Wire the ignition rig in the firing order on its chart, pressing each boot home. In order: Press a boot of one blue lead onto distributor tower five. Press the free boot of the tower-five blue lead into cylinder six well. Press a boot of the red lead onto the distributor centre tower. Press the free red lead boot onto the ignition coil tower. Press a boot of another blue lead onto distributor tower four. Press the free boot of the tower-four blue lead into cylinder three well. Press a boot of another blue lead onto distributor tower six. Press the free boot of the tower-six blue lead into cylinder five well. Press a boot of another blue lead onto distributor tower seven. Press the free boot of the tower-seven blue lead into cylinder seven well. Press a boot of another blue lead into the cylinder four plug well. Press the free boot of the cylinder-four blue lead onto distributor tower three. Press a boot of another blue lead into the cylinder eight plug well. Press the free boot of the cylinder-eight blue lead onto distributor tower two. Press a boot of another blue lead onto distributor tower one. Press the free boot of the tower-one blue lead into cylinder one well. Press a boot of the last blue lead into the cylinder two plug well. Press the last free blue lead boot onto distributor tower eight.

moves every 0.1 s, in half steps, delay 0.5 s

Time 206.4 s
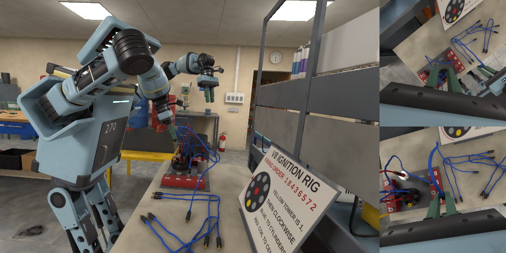C509 R484546461544590498497499400013e456468388 L525502491514597479418499443021e462458555

R511554570504486478500e511544576
R509572547502490485500e515558560
R507576525e523576531
R505572509e528590505
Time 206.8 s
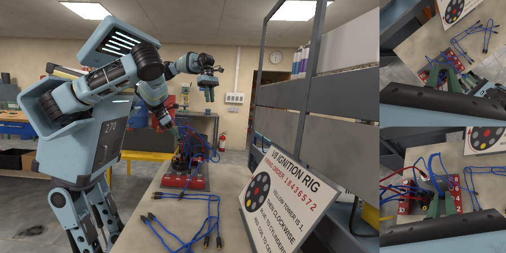C509 R487551484562579506510499401013e461470411 L525502491514597479418500443021e461458555

R502564499501500498500e525586491
R501554498e518572491
R501530498e509540493
hold
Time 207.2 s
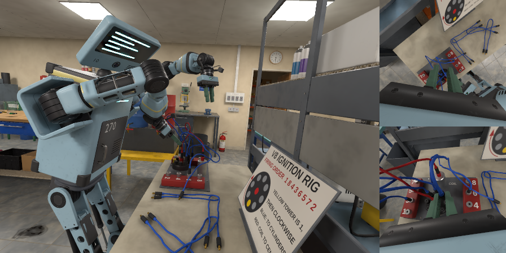C509 R489564498571570513519499402013e463479428 L525502491514597479418500443021e461458555

hold
hold
hold
R500500500
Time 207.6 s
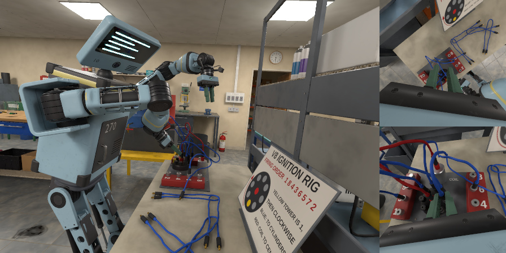C509 R489577499571569514519500402013e468497428 L525502491514597479418500443021e461458555

hold
hold
R502508501499500504500
R504516501500500508500
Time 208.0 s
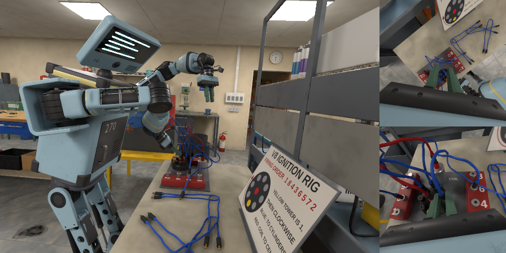C509 R489577499571569514519500402013e469499428 L525502491515597478418500443021e461458556

R504518501500500506500
R502520499
R500522500
R500522500e503528497
R500526500e504536493
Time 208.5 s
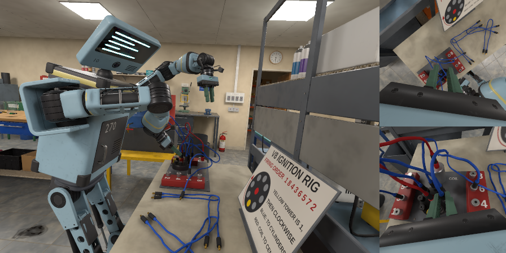C509 R489578499571570513519500402013e469499428 L525502491515597478418500443021e461458555

R502526499e504534493
R502526499
R502516499
R502508499
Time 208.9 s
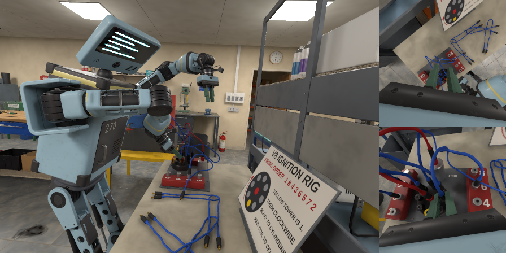C509 R490582499569571513519500402013e469502428 L525502491515597479418500443021e461458555

R502500499
R500498500
hold
hold
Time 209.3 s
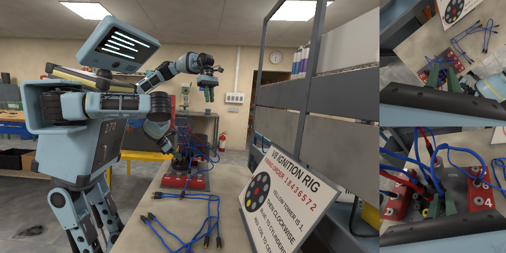C509 R490584499570570514519500402013e470507427 L525502491514597479418500443021e461458555

hold
R500498500500500500510
R500498500500500500508
hold
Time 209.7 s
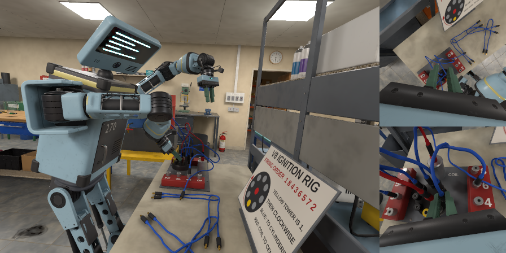C509 R490584499569572513519500402013e470507426 L525502491514597478418500443021e461458556

hold
R498498499
R482482497
R465462495
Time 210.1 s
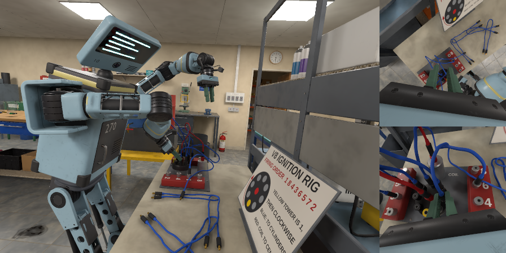C509 R490584499568572513519500402019e470507426 L525502491515597478418500443021e461458556

R461444494e496462495
R467434495501500502500e495452491
R480416495499498504500e496444478
R492404492496496509500e495440466
